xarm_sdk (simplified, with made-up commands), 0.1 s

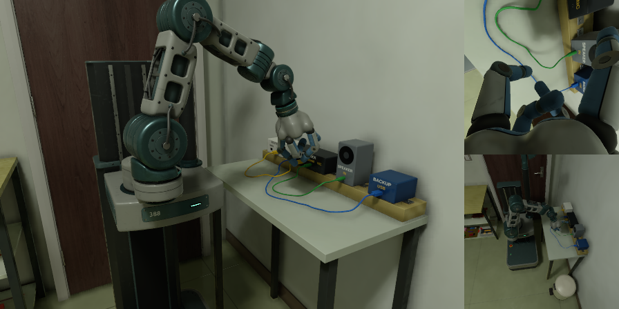R 214 432 144, 7 38 -92, 88 41 24, 13, tips 0 -37 158, 118 0 143, 0 -5 145, 24 0 98. Base. Camera 893 -165 421, -85 44 -28, 46 89 -1
arm.set_servo_cartesian([214.0, 432.2, 143.6, 165.3, -17.8, 119.6])
arm.set_gripper_position(70)
arm.move_thumb(0.0, -37.3, 157.6)
arm.move_index(117.7, 0.0, 142.8)
arm.move_middle(0.0, -5.1, 144.7)
arm.move_ring(24.1, 0.0, 98.0)
base.move(0.0, 0.0, 0.0)

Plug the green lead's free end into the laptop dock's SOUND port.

arm.set_servo_cartesian([214.0, 431.9, 143.8, 165.3, -17.8, 119.6])
arm.set_gripper_position(165)
arm.move_thumb(0.0, -46.3, 157.6)
arm.move_index(86.7, 0.0, 157.8)
arm.move_middle(0.0, 13.9, 152.7)
arm.move_ring(12.1, 0.0, 123.0)
